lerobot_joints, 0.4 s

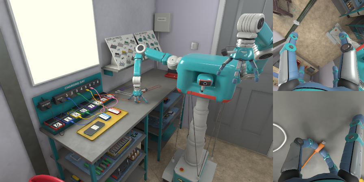R joints 44 108 -90 122 -98 41 -162, 234 -515 -1, 0 3 -100, 99 15 0, 9, tips 0 -11 111, 96 0 109, 0 11 110, -96 0 109. L joints 127 36 -104 31 -52 113 -69, 538 219 488, 0 -1 -100, 0 -100 1, 126, tips 0 73 123, 73 0 123, 0 -73 123, -73 0 123. Torso joints 514. Base. Camera 1350 247 741, -74 -52 -42, -56 83 -2
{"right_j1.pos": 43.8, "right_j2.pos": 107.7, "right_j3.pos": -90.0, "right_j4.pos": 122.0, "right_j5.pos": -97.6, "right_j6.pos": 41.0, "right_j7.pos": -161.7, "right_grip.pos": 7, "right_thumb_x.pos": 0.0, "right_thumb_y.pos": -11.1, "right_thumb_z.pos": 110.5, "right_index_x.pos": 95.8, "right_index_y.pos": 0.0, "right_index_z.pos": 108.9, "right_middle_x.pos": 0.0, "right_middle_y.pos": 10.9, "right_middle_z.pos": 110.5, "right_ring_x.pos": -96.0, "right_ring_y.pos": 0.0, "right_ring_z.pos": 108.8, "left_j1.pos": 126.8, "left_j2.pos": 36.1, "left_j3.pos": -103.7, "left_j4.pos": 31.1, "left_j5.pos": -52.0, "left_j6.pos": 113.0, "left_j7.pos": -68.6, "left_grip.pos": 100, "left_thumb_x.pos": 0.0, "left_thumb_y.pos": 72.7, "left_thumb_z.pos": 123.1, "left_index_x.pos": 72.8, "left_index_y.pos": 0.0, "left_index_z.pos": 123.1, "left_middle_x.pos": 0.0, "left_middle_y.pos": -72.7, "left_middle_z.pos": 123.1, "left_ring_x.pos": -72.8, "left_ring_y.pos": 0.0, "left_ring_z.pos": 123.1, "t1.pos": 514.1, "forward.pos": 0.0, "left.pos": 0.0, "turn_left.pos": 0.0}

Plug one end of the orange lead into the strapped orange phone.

{"right_j1.pos": 43.7, "right_j2.pos": 107.6, "right_j3.pos": -90.0, "right_j4.pos": 121.9, "right_j5.pos": -97.6, "right_j6.pos": 40.9, "right_j7.pos": -161.7, "right_grip.pos": 0, "right_thumb_x.pos": 0.0, "right_thumb_y.pos": -0.1, "right_thumb_z.pos": 101.5, "right_index_x.pos": 86.5, "right_index_y.pos": 0.0, "right_index_z.pos": 116.5, "right_middle_x.pos": 0.0, "right_middle_y.pos": -5.7, "right_middle_z.pos": 97.7, "right_ring_x.pos": -90.0, "right_ring_y.pos": 0.0, "right_ring_z.pos": 113.8, "left_j1.pos": 126.8, "left_j2.pos": 36.0, "left_j3.pos": -103.7, "left_j4.pos": 31.0, "left_j5.pos": -52.0, "left_j6.pos": 113.1, "left_j7.pos": -68.7, "left_grip.pos": 100, "left_thumb_x.pos": 0.0, "left_thumb_y.pos": 72.7, "left_thumb_z.pos": 123.1, "left_index_x.pos": 72.8, "left_index_y.pos": 0.0, "left_index_z.pos": 123.1, "left_middle_x.pos": 0.0, "left_middle_y.pos": -72.8, "left_middle_z.pos": 123.1, "left_ring_x.pos": -72.8, "left_ring_y.pos": 0.0, "left_ring_z.pos": 123.1, "t1.pos": 514.1, "forward.pos": 0.2, "left.pos": 0.0, "turn_left.pos": 0.0}
